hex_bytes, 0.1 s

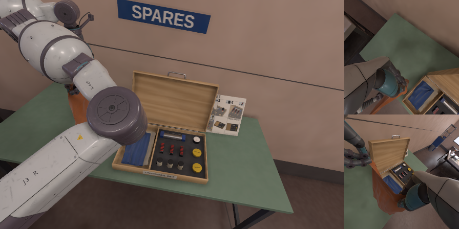R -367 440 580, -20 98 -3, 96 20 20, 0, tips 21 50 154, 31 64 155, 8 60 154. L -345 441 783, 62 74 -25, 69 -67 -27, 0, tips 21 -54 152, 31 -67 156, 7 -52 149. Base. Camera 928, 9 67 74, 99 -13 0

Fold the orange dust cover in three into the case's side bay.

7F28387F47FE80580EFEE80080080080080080080080080080C8597FA800800800FED800800800800800800800800800800800800
